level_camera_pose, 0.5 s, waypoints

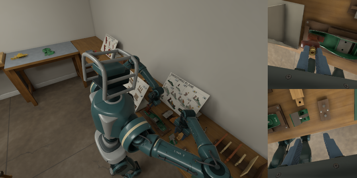R 305 784 455, -1 100 0, 55 0 -83, 50. L 150 829 769, -18 95 25, 53 30 -79, 16. Base. Camera 1826, 0 65 76, 100 0 0
R576696364499600500555500417050 L537707442482595525553530421016 B500500500

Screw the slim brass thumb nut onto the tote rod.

R576696364499600500554500416050 L537707442482595525598516512009
